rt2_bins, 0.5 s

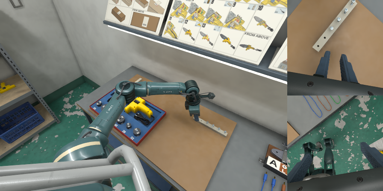R 381 -292 1159, 0 0 -100, 0 -100 0, 110. L 610 260 904, 24 -21 -95, -66 -75 0, 24. Base. Camera 152 -43 1561, 30 64 -71, 89 -46 -4

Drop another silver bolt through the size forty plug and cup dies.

0 128 128 128 128 128 128 0 179 103 111 125 126 139 200 128 128 128
